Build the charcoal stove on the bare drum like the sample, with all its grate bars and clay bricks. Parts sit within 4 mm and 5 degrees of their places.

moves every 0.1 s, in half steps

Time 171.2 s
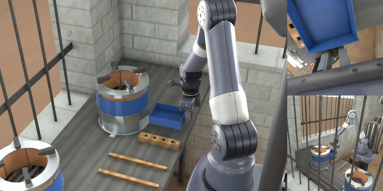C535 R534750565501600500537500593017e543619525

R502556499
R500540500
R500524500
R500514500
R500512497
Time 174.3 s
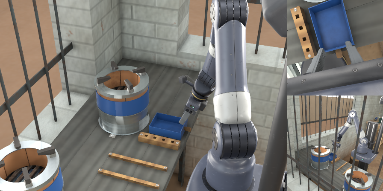C535 R528747567461591515537500593050e552617523

hold
hold
R502500499500500500484
R514510492
R527524486
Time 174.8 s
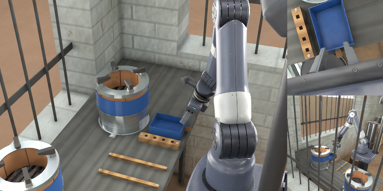C535 R530748566460590516537500593036e553617524

R523534488498500501500
R513540493
R503540498
R502538499
R499534498
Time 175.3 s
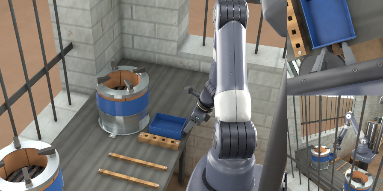C535 R532758565459590516537501593034e556624533

R499528498
R500514500
R502504499
hold
R499500498500500500466
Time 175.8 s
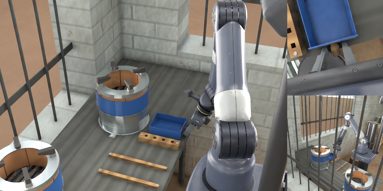C535 R532761565459590516537501593034e556627537

hold
hold
hold
hold
hold
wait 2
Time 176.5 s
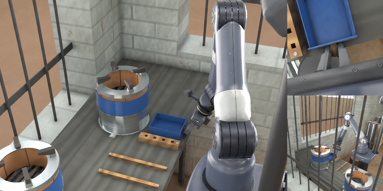C535 R532761565459590516537500593017e556627537

R488490504
R475482510500500497500
R471484514
R472490513
R474494512
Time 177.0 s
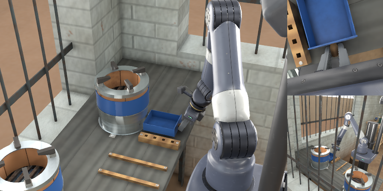C535 R525759568461591516537500593017e551625535

R471498511
R467500512
R462500515
R454498518
R446500522
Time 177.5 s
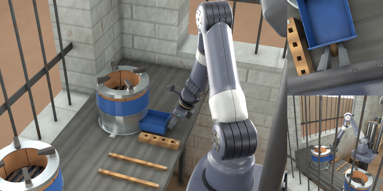C535 R515759572461591516537500593017e544626535

R443500524
R443500524
R445498523
R448500520
R462500515
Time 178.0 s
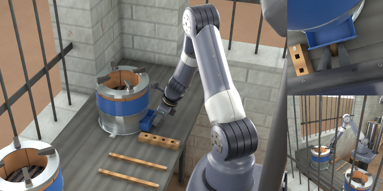C535 R500760578461591515537500593017e535630536

R475498510
R482498506
R484498505501500502500
R485498506
R485498506
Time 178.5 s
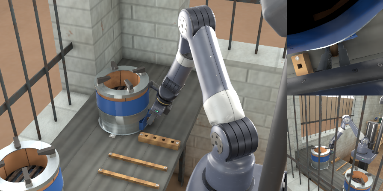C535 R495760580460590516537500593017e531631537

hold
hold
R500498500
hold
hold
